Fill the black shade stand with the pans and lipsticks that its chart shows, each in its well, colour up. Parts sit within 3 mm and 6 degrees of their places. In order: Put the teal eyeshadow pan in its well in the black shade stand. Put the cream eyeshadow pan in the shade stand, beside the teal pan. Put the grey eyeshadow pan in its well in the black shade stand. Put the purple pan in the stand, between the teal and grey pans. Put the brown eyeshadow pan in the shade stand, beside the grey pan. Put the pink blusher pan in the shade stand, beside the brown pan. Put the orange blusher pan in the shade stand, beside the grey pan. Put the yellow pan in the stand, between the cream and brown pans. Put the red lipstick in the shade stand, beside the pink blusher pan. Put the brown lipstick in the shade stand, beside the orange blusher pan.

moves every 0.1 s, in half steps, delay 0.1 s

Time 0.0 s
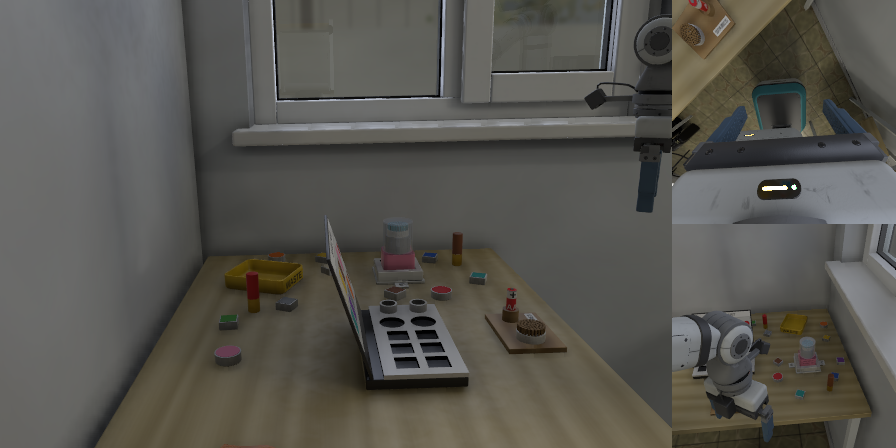C515 R617551462500600500551500586110e683462405

hold
B503500503
B509500509
B518500520
B528501534
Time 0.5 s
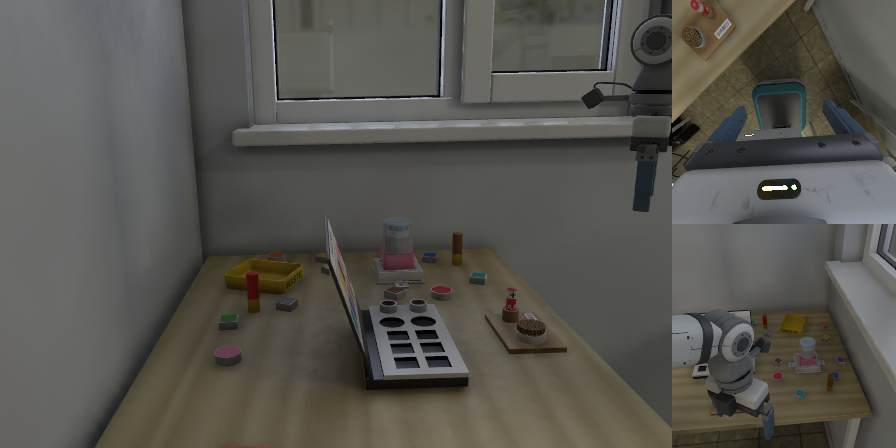C515 R615551463500600500551500586110e682462405

B537501547
R498500499 B545502558
B550503567
R498500499 B554504574
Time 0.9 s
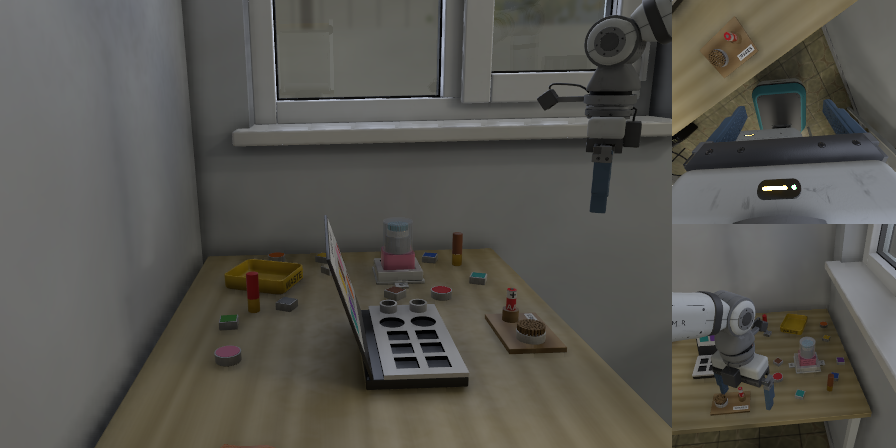C515 R596551462500600500543500590110e669462410

B556505578
R498500499 B557506579
B555507577
B551508571
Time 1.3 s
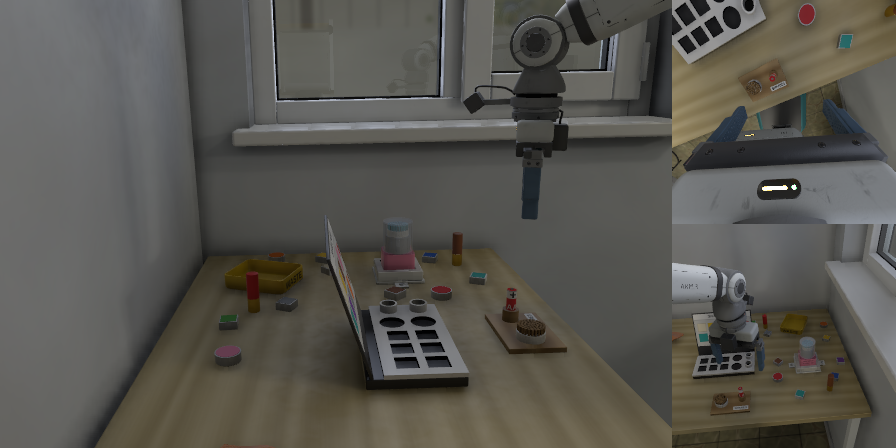C515 R566551455500600500528500596110e648462416

B545508561
B538509547
B529510529
R502500501 B519511513
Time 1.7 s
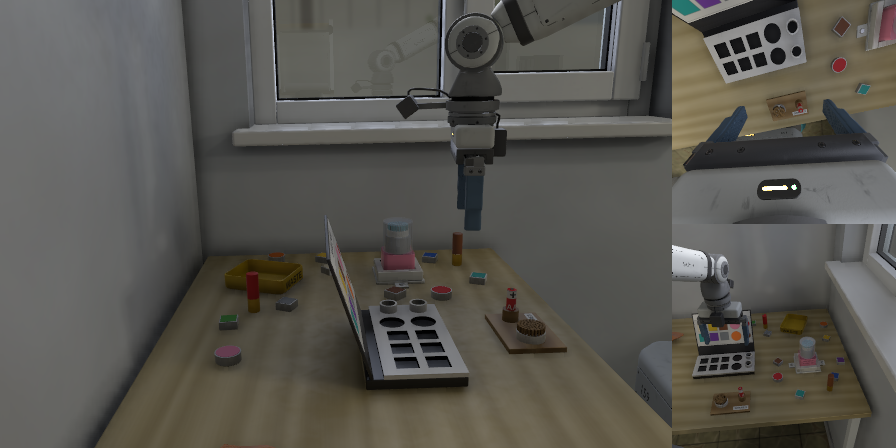C515 R543551443500600500512500599110e629462418

R502500504 B508512499
hold
hold
hold
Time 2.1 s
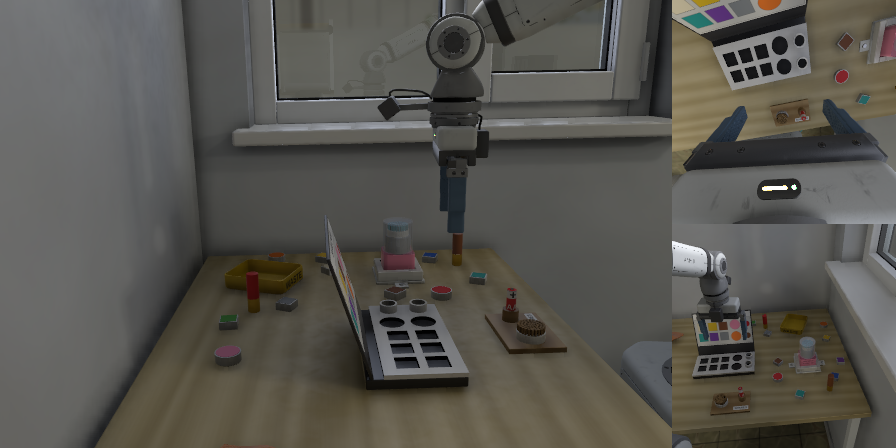C515 R538551442500600500510500600110e623462419

hold
R505504511500500500460 B500500500
R511510523500502500460
R520520547500506500460
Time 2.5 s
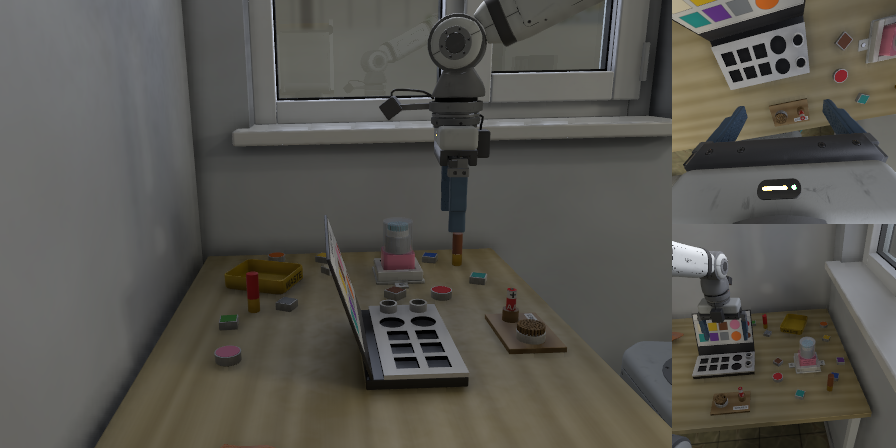C515 R539552444500600500510500600110e623462419

R532528565500508500460
R539536583500510500460
R538542590500512500467
R541544592500514500500
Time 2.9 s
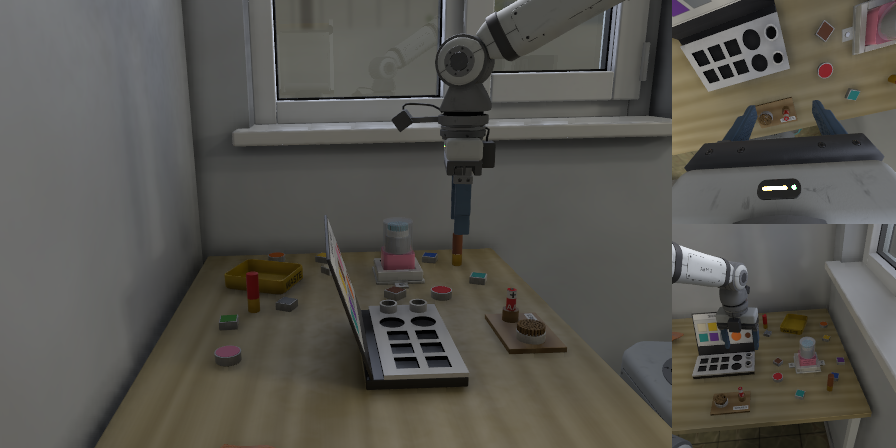C515 R545558457500600499516501599075e622462420

R541544592503514500500
R541546592503514500500
R541546592501514498500
R541548592500514500500
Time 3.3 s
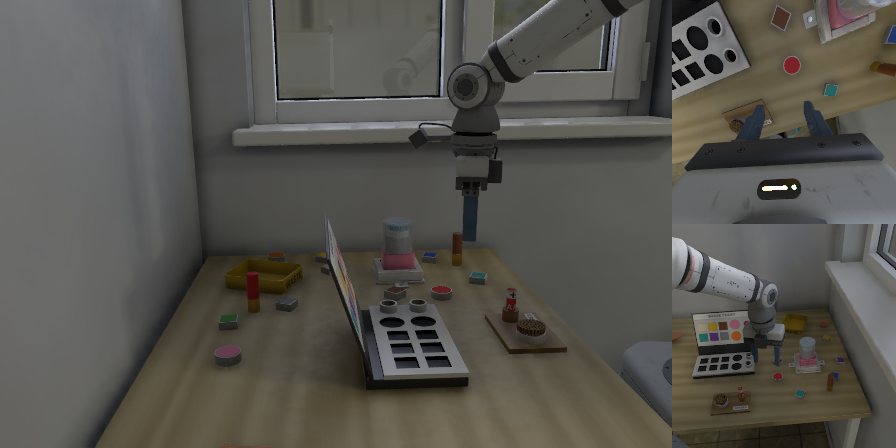C515 R553567476500600500525500597056e618463425

R538550590501514498500
R536552583503512500500
R531550572503510500500
R522540548
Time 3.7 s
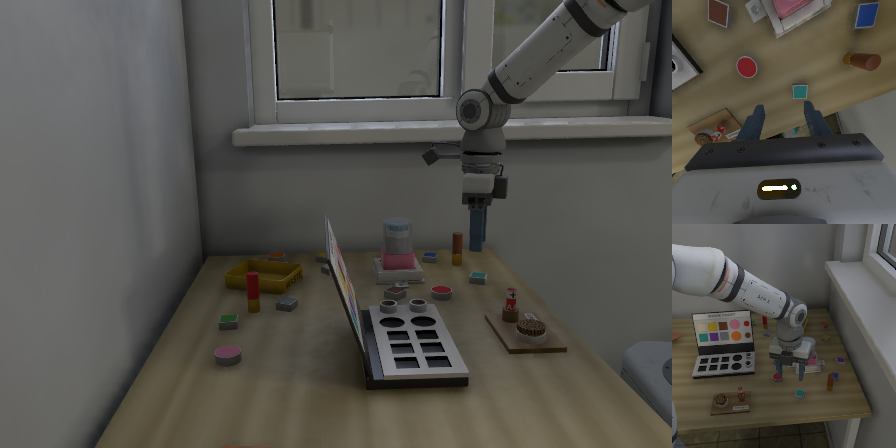C515 R561577493500600500534500594056e612465435

R509530524500504500500
R502516507
hold
hold
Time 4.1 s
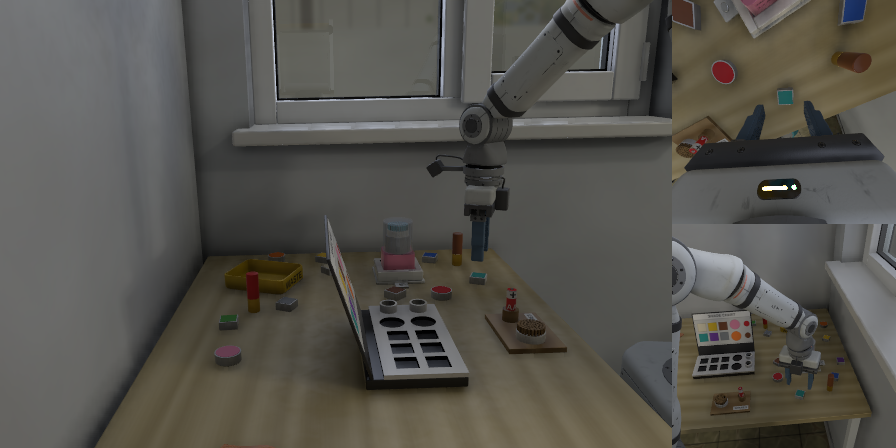C515 R563582498500600499536501593056e609467441

hold
hold
R499524502
R499548504501502498488
R498556506
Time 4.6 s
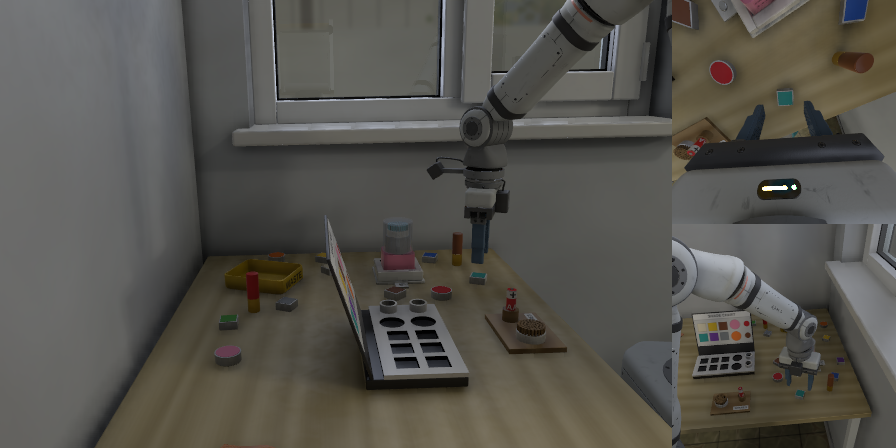C515 R563585498500600500536500593056e609467441

R498544503500502500500
R500528500
R500516500502502501480
R500506500
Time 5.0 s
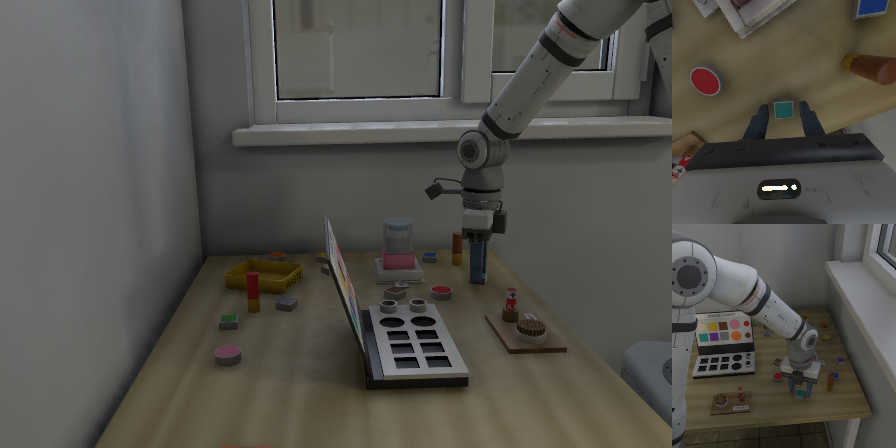C515 R563593499500600500537500593039e605469447

R500504500500500500500
hold
hold
R500492497500500500496
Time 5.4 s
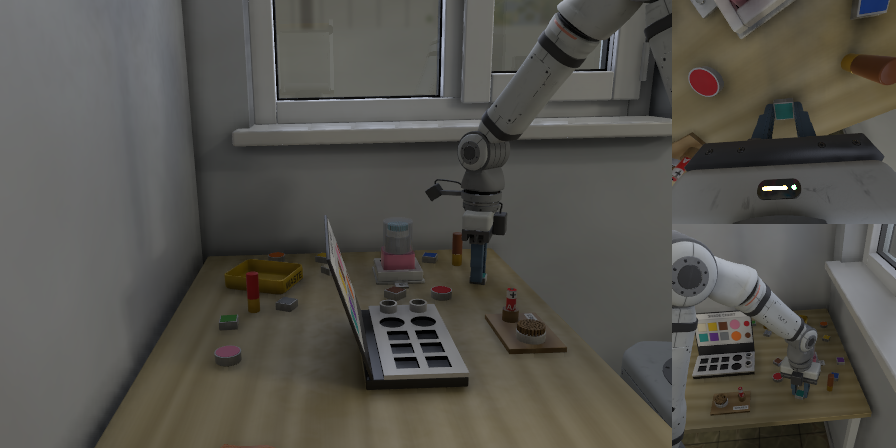C515 R563594499500600500538500593027e604470447

R497480488500498500500
R484468461500496500500
R474466431500492500500
R463470408500488500500
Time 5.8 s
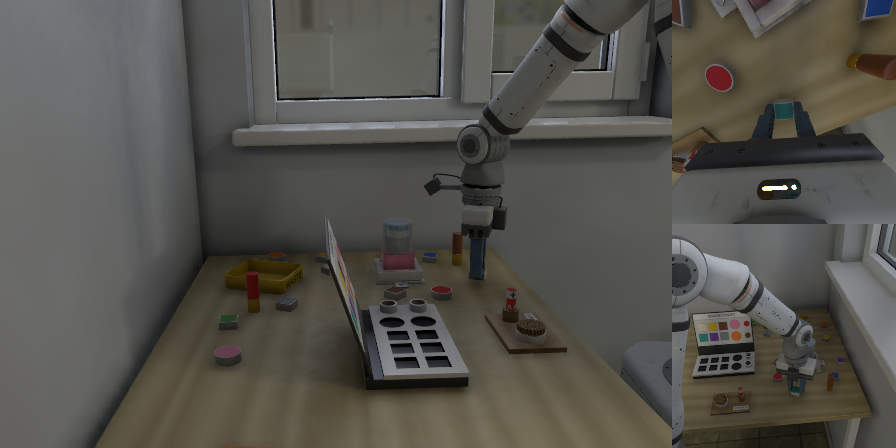C515 R561589494500600500536500593027e606468444

R460474399500486500500
R458478395498484499500
R459480393497484500500
R459484393497484500500
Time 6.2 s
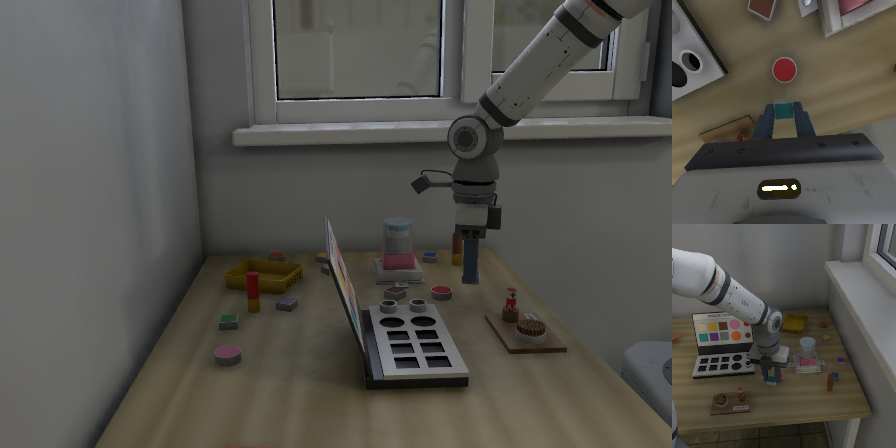C515 R553584474501600501527499596027e609465433

R458486392499484502500
R458486392499482502500
R458488392499482502500
R456490394497484500500
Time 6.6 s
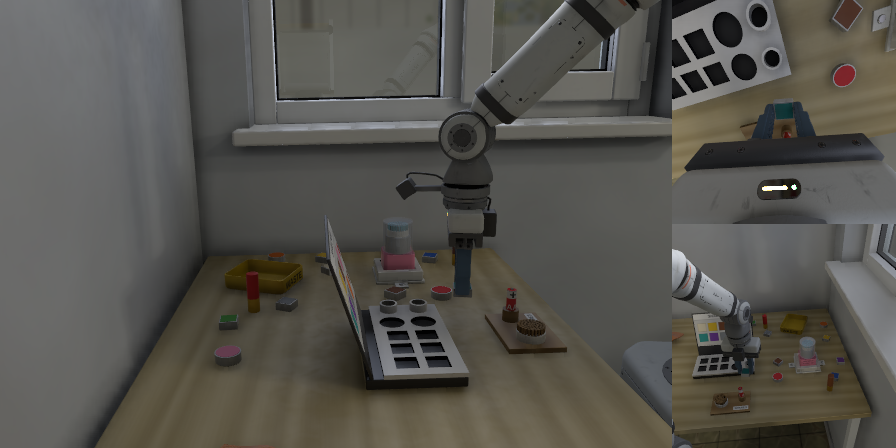C515 R545582452500600501515499599027e611464425

R455492393498484499500
R456494391498484499500
R458496392499484502500
R458500398499486502500
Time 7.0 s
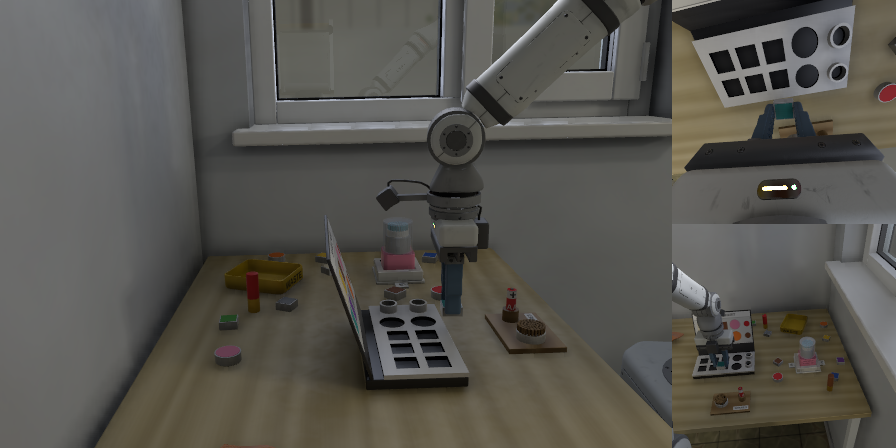C515 R536580431501600501504499600027e609464421

R462506410497490500500
R473512436498492499500
R484516464
R493512485499498502500
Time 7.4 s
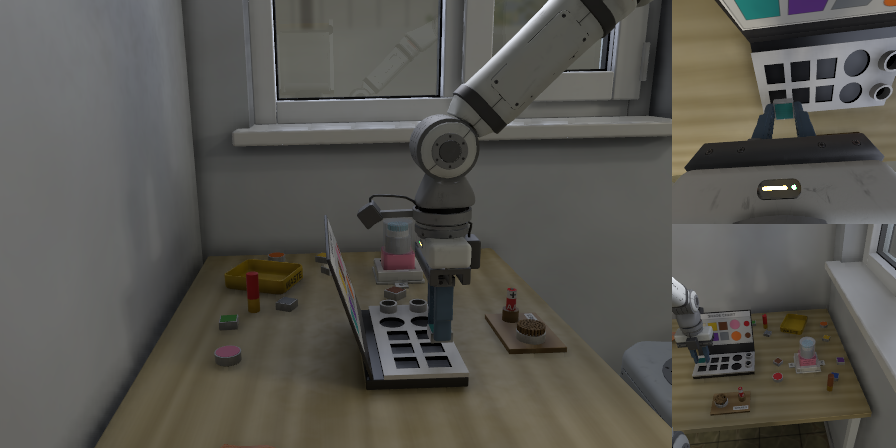C515 R530582415501600501497499600027e603465417

hold
hold
hold
R503508500
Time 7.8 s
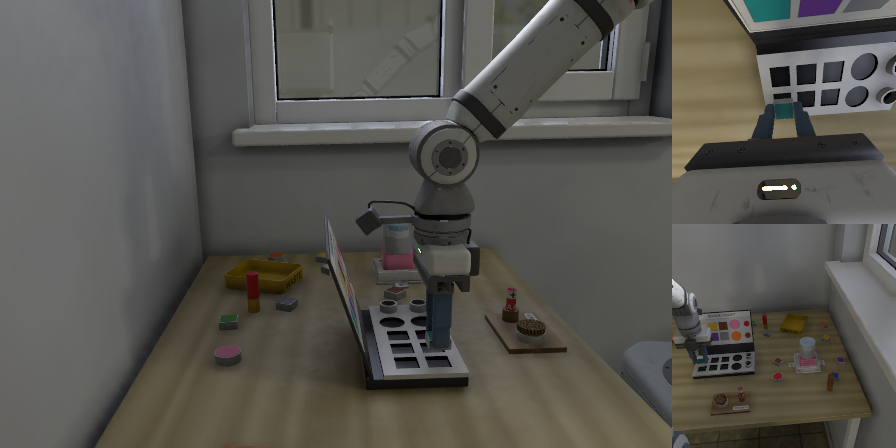C515 R529583414500600500497500600027e602466416

R504516498
R504520498
R501520498
R500516500
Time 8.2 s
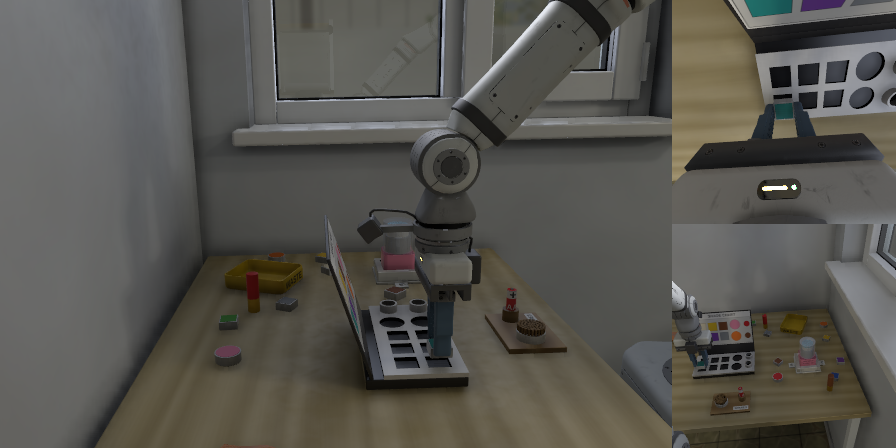C515 R530586414500600500497500600027e600466416

R497512500
R497508500
R497508500
R498508499
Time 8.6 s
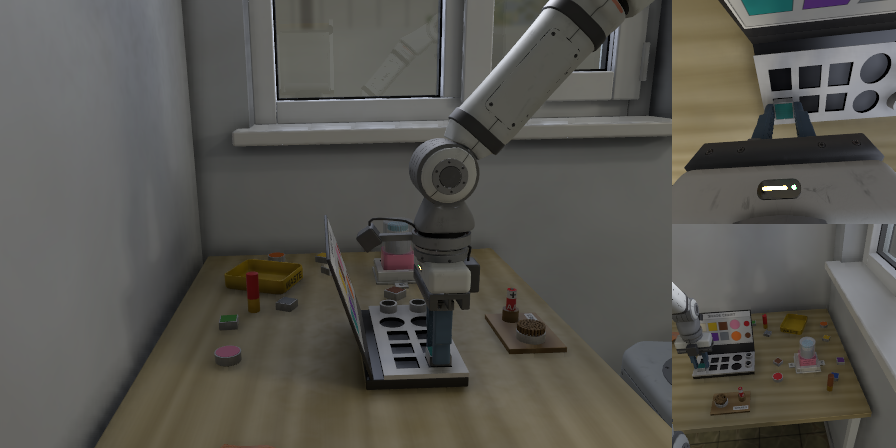C515 R529588414500600500497500600027e598467416

R500510500
hold
hold
hold
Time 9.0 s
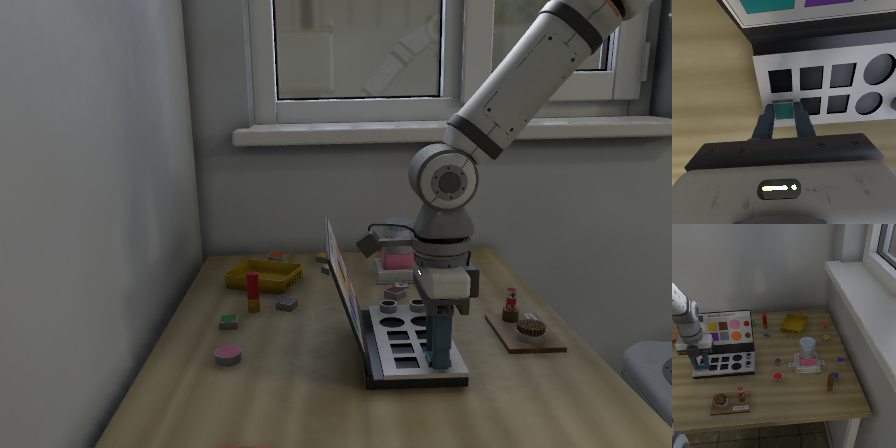C515 R529590413500600500497500600027e597467416

R500500500500500500510
R500500500500500500507
hold
hold
R500500500
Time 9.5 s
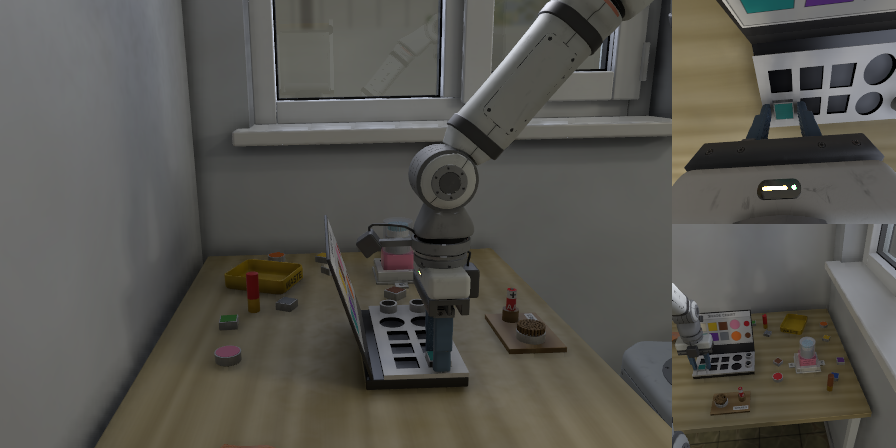C515 R529590413500600500497500600034e597467416

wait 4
R499486502
R497474510500498500510
R488468541500494500500
R476472574500490500500
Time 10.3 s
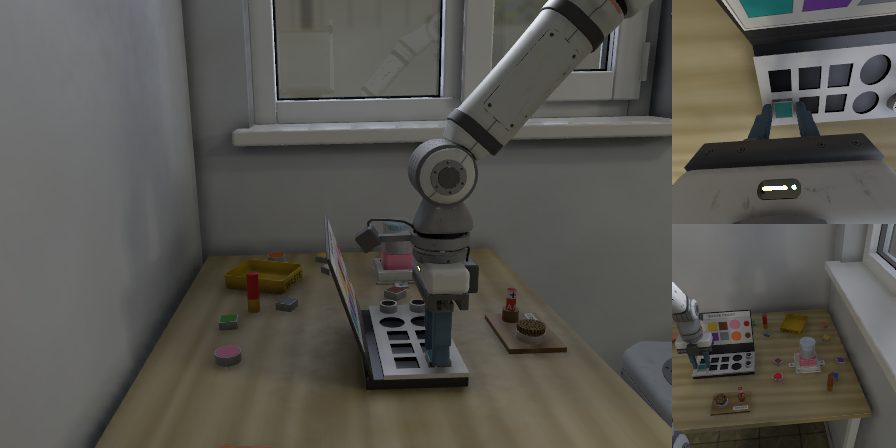C515 R529587414500600500497500600034e598466417

R467480600500484500500
R464488610500482500500
R463494614501480498500
R461496615503478500500
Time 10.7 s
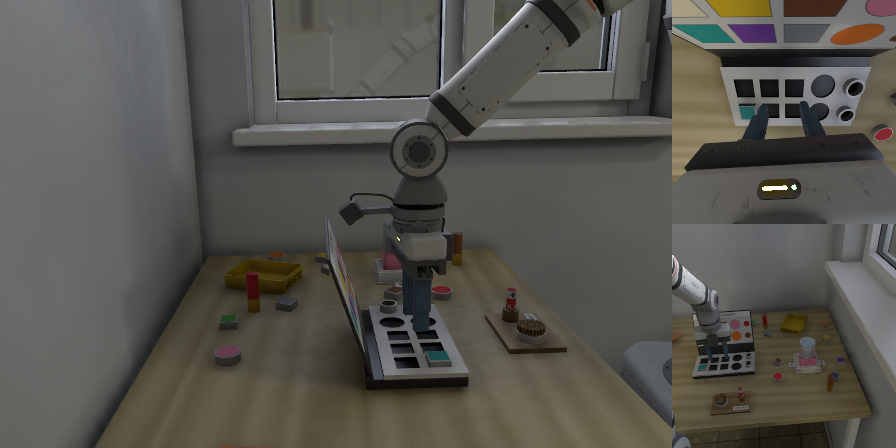C515 R524583431500600499487501599044e596467422

R461496615502476501500
R462498616502476501500
R462500616500478500500
R461502615501476498500
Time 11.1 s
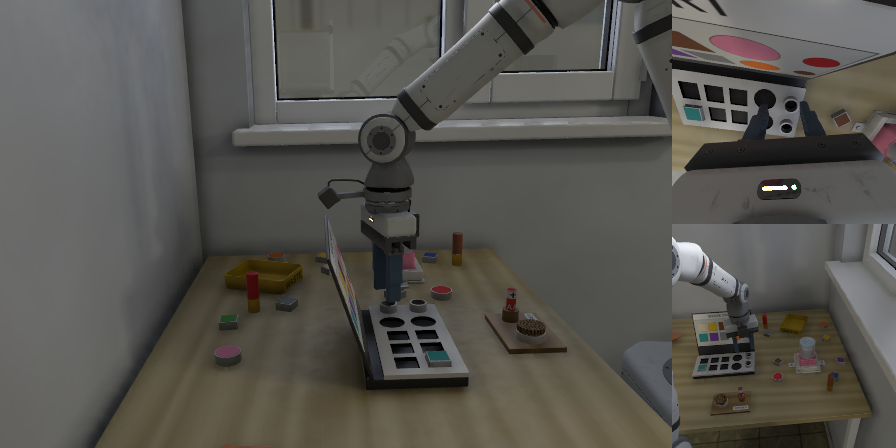C515 R516582454500600500472500596044e589471431

R461504615502476501500
R461504615502476501500
R462504616502478501500
R461506615500478500500
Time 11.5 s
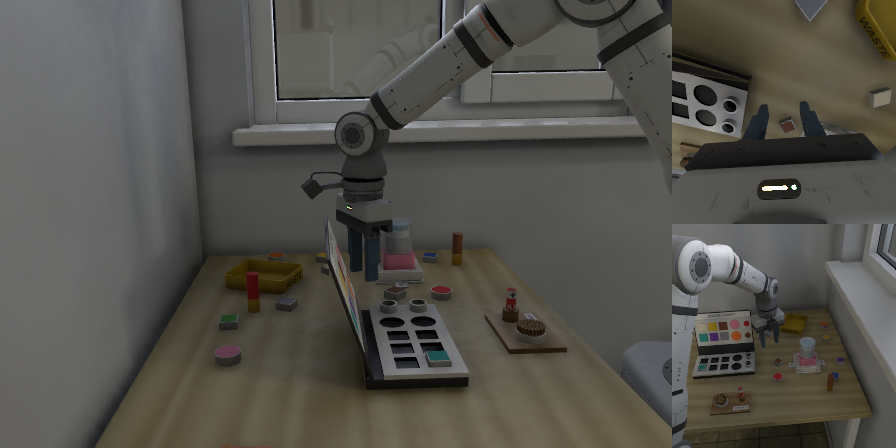C515 R508583477500600500457500590044e580478442

R461510615502480501500
R460512612502480501500
R462514606502482501500
R465516596500484500500
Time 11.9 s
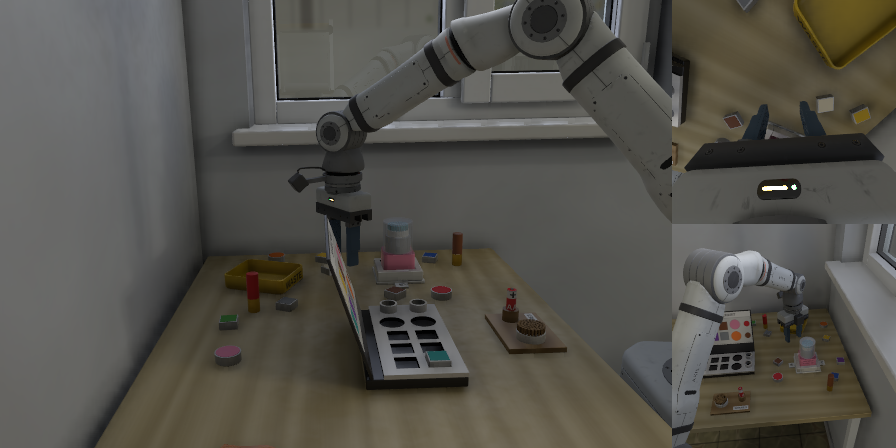C515 R500584500500600500444500583044e572488454

R475520568502490501500
R484520538502494501500
R493512512
R496504505
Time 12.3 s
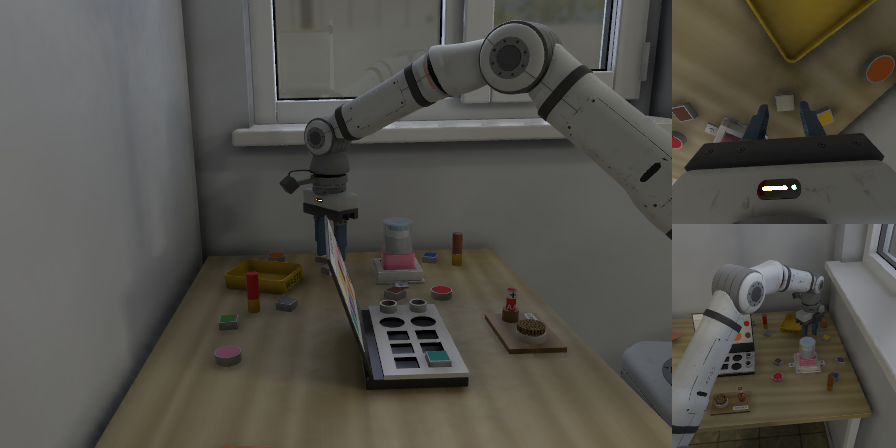C515 R495588515500600500437500578044e566498463

hold
hold
R501500498
R502508497
R502522494
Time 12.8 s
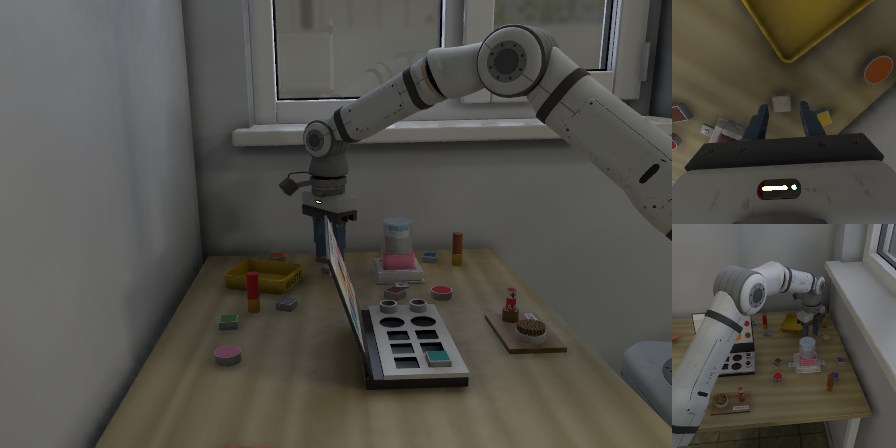C515 R495589515500600500437500578044e566499464

R501528496
R500522497
R501510498500500500480
R501504498
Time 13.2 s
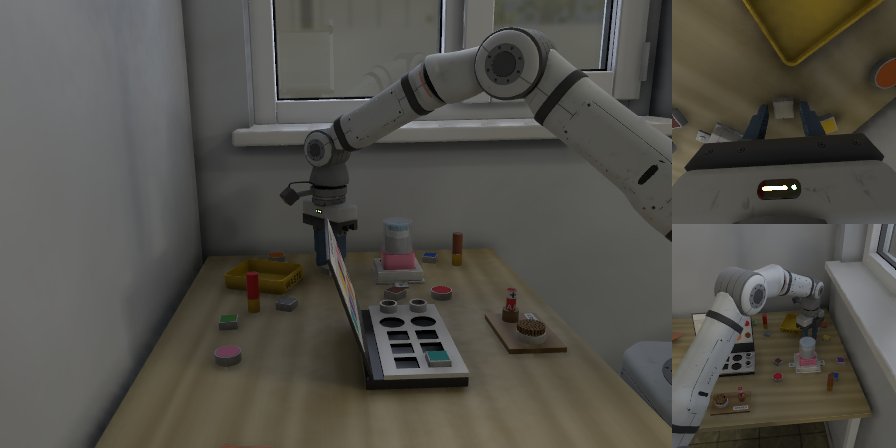C515 R495593515500600500437500578044e565500464

R500502500
hold
hold
hold
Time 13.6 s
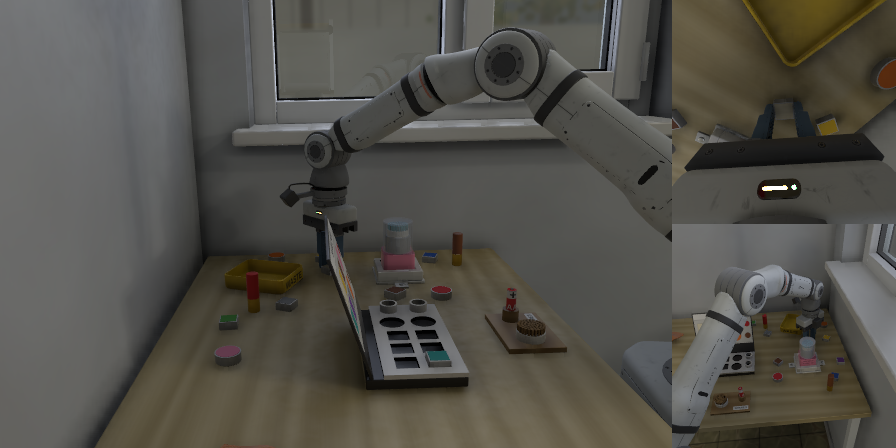C515 R495594515500600500437500578027e565500464

hold
R500500500500500500496
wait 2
R506488499
R512476494500502500500
R528460468500506500500
R538456438500512500500
R543460410500516500500
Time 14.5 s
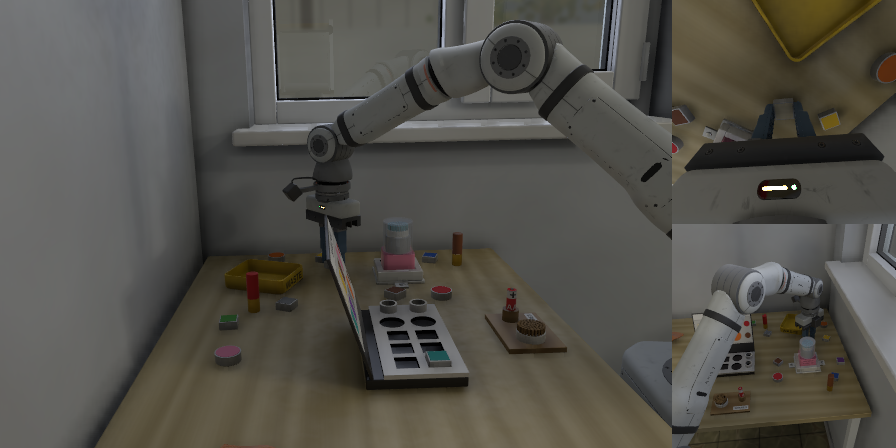C515 R497590513500600500438500579027e567496462

R541470396498518499500
R537478388498520499500
R532480385500522500500
R531484384500522500500
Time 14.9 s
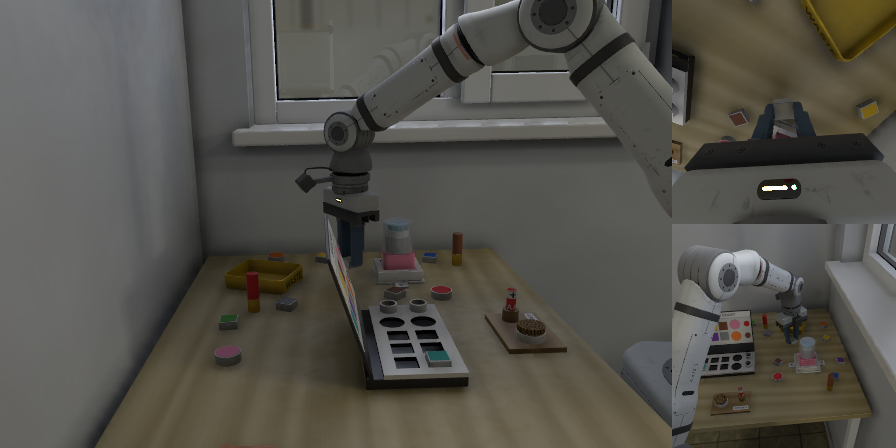C515 R505583493500600500448500586027e576483450

R528488384498522499500
R526492383498524499500
R526494383498524499500
R526494383498524499500
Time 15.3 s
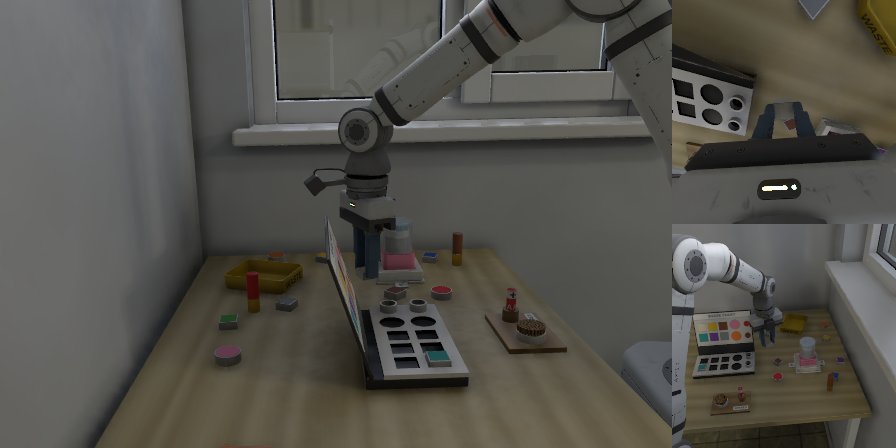C515 R511581470500600501463499593027e584474437

R523496383498522499500
R521498384500522500500
R521500384500522500500
R521502384498522499500
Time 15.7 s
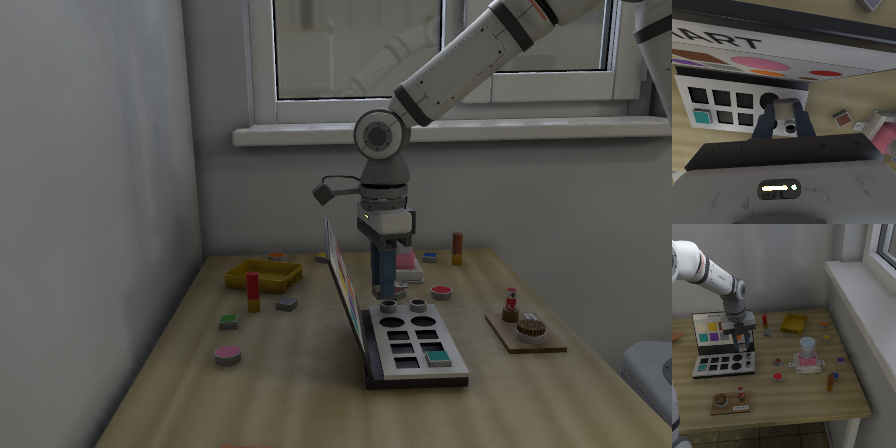C515 R516580447500600501478499597027e591470427

R519506383497520500500
R515510387497518500500
R512512399500514500500
R505516429500510500500
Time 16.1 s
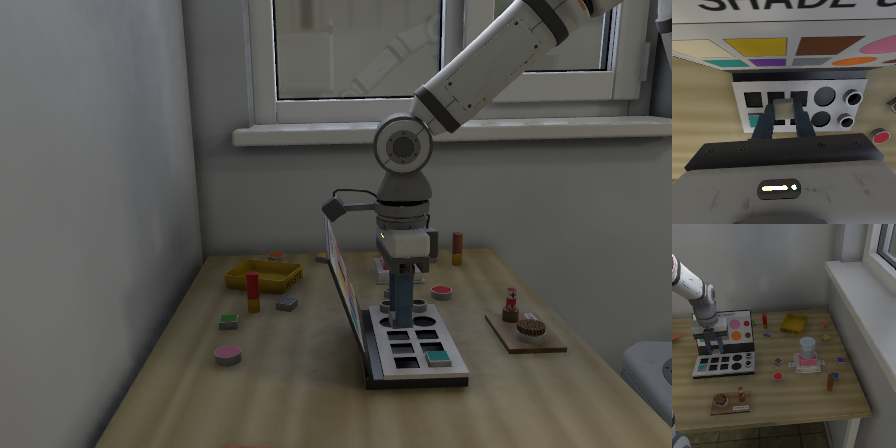C515 R520581423500600501492499600027e595468419

R501518458498506499500
R499514484
hold
hold
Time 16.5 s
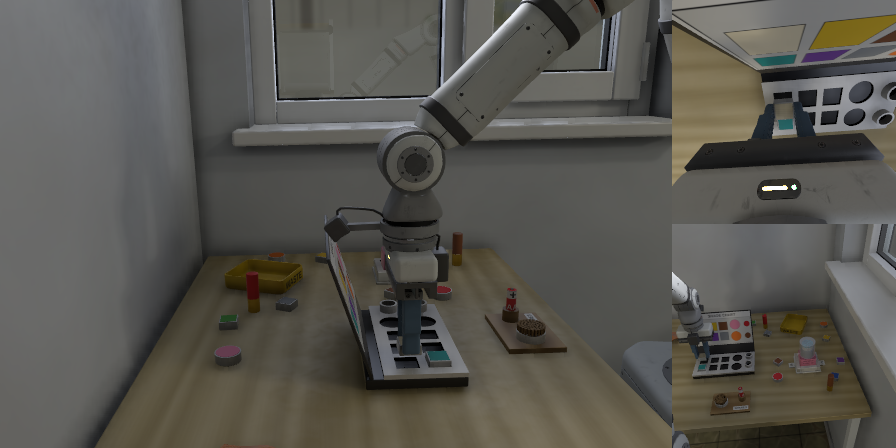C515 R520584413501600500497500600027e593468416

hold
R500508500
R500516500
R499518502
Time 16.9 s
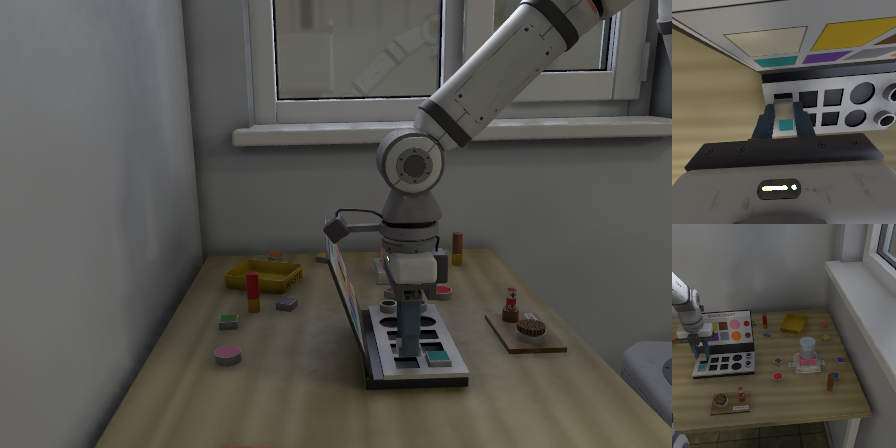C515 R520585413501600500497500600027e593469416

R497512500
R497508500
R496508499
R498508499
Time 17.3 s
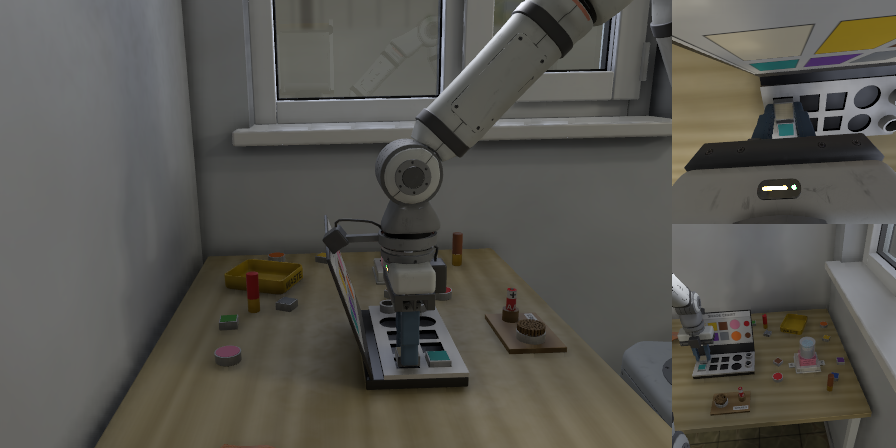C515 R520588413501600500497500600027e590469416

R500510500
hold
hold
hold
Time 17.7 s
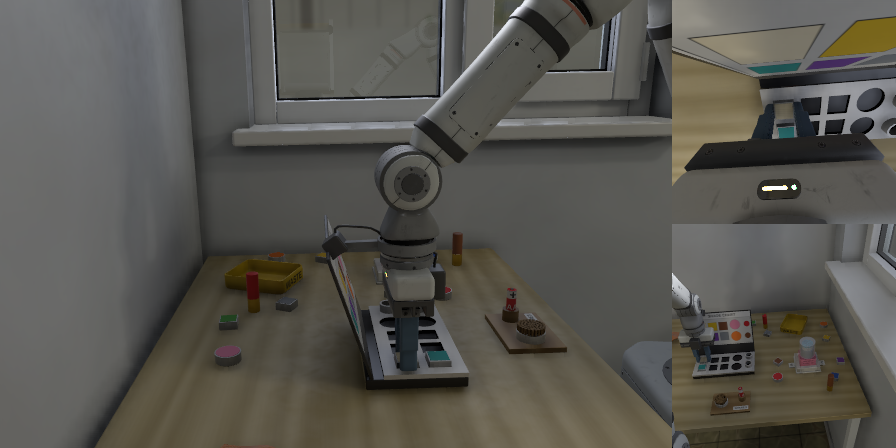C515 R519590413501600500497500600027e589470416

R500500500500502500510
R500500500500502500507
hold
hold
hold
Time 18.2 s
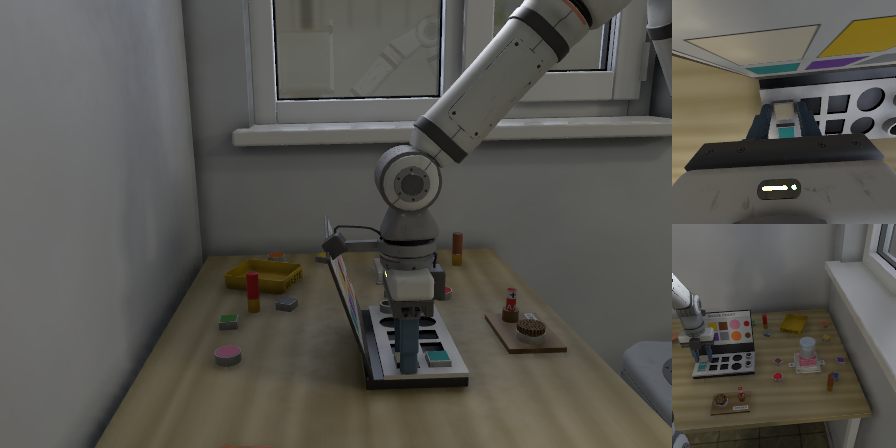C515 R519590413501600500498500600036e589470416

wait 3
R502488501
R501474506500498500510
R496454526500488500500
R489444552500476500500
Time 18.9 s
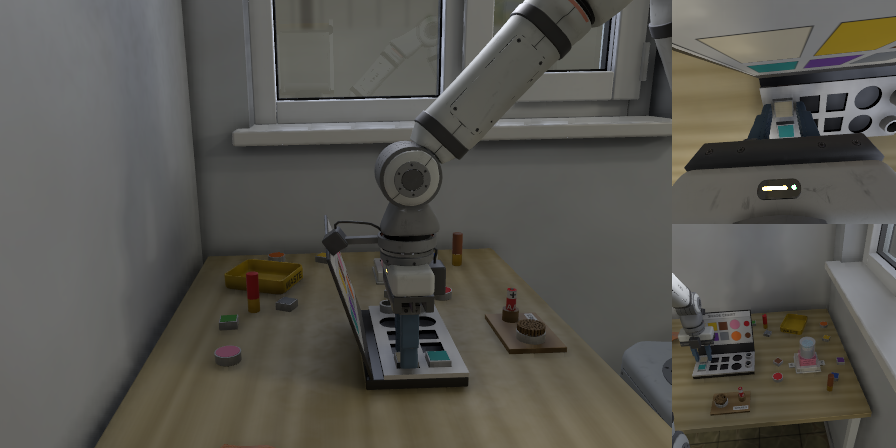C515 R520588413501600500497500600034e591469416

R487442579500468500500
R484446593500466500500
R481454600500464500500
R479460603500464500500
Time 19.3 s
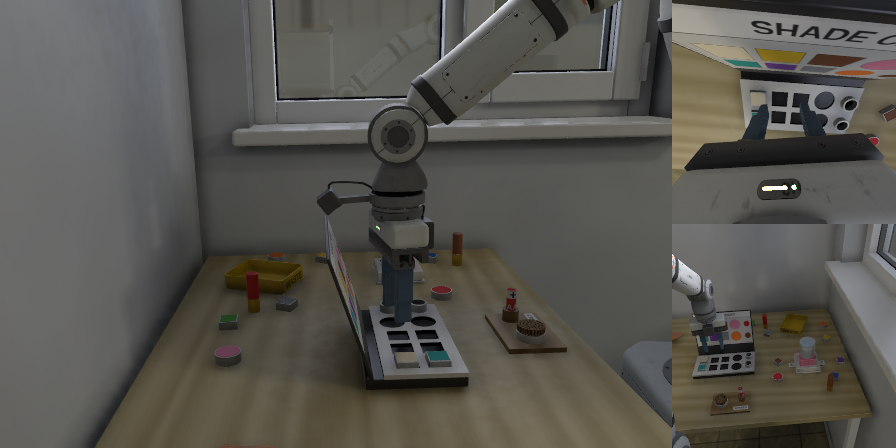C515 R517577427500600500478500598044e595468420

R476468607502462501500
R472472606502462501500
R468478605503462500500
R460486605501464498500
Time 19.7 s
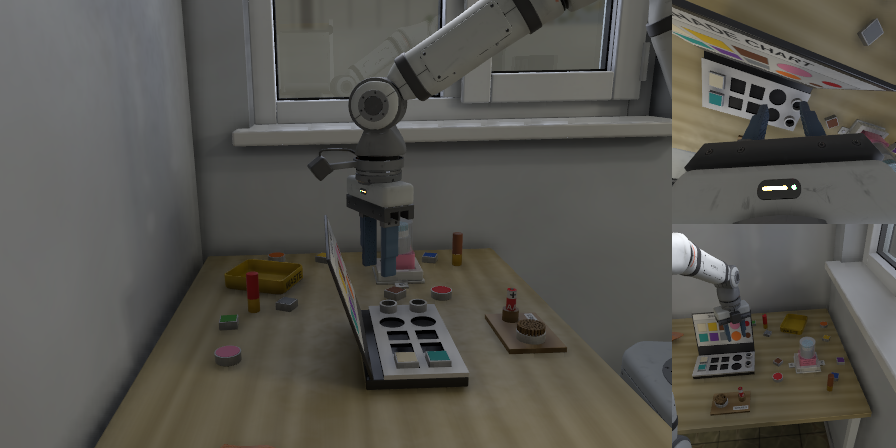C515 R513569448500600500454500589044e593469427

R451496601500464500500
R443508595500464500500
R432524579502464501500
R421540561502464501500
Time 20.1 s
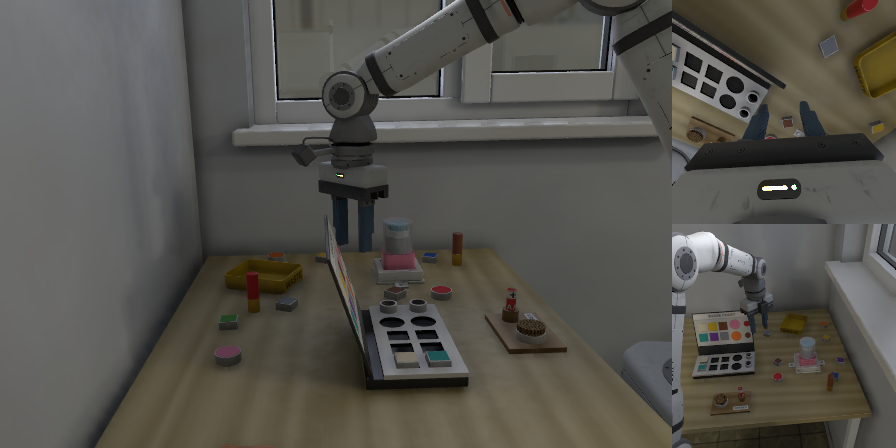C515 R503568468501600499433501574044e583475436

R415556532502462501500
R414566506502464501500
R420568484502466501500
R433562473499470502500
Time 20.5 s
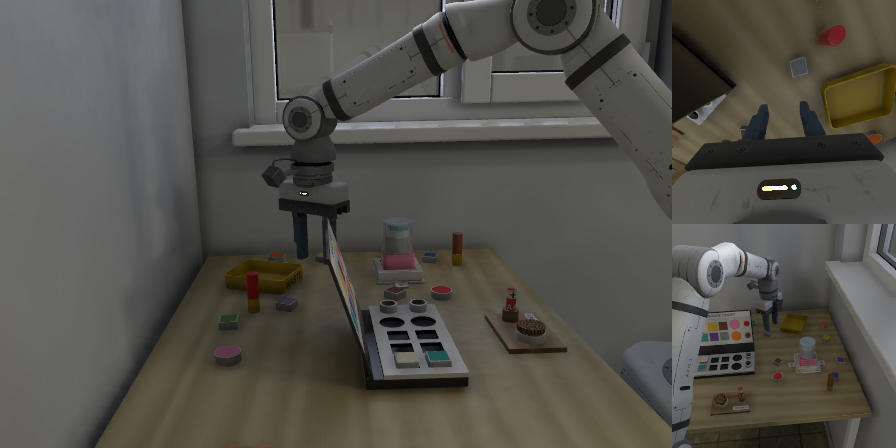C515 R487578476501600500417501555044e568487443

R454546474499478502500
R476530482
R490514493
hold
